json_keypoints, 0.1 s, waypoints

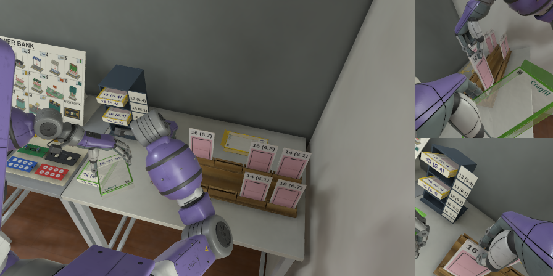R 538 -86 193, 2 2 -100, 100 3 3, 0, tips 15 38 124, 23 53 125, 6 54 125, -10 42 56. L 471 61 129, -14 -23 -96, -62 78 -10, 90, tips 15 7 124, 21 -98 126, 4 -98 125, -13 -98 121. Base. Camera -6 -326 857, 68 13 -72, 23 -97 5
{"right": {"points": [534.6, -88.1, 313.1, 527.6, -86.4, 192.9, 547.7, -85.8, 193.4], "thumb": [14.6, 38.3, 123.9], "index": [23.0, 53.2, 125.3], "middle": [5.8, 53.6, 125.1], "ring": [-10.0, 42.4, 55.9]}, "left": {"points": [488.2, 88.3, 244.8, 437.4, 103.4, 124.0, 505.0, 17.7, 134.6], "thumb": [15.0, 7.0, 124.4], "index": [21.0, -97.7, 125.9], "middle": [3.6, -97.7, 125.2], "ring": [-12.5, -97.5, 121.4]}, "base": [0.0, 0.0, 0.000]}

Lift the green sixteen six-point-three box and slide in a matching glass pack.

{"right": {"points": [510.6, -107.8, 362.9, 520.0, -93.4, 243.6, 539.5, -87.6, 247.7], "thumb": [15.8, 48.0, 120.8], "index": [22.1, 48.3, 123.5], "middle": [5.8, 49.5, 122.7], "ring": [-10.0, 42.4, 55.8]}, "left": {"points": [484.9, 129.3, 256.7, 431.1, 96.2, 144.1, 511.0, 47.0, 160.7], "thumb": [14.6, -35.0, 125.6], "index": [20.7, -75.1, 128.0], "middle": [3.7, -84.6, 124.8], "ring": [-12.6, -88.0, 122.1]}, "base": [0.1, 0.0, 0.000]}
